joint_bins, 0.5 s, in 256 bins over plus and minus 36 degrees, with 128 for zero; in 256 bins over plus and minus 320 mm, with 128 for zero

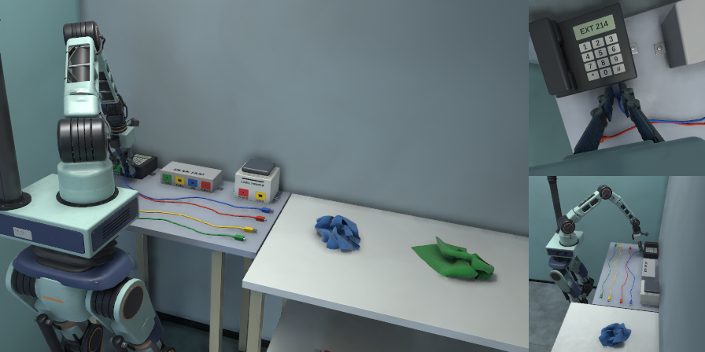R joints -34 52 -11 92 4 23 25, 589 236 50, 27 0 -96, 1 -100 1, 18. Torso joints 406. Base. Camera -880 -702 783, 89 24 -40, 28 -96 7

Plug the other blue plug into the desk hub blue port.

126 119 126 136 128 130 129 56 128 128 128 128
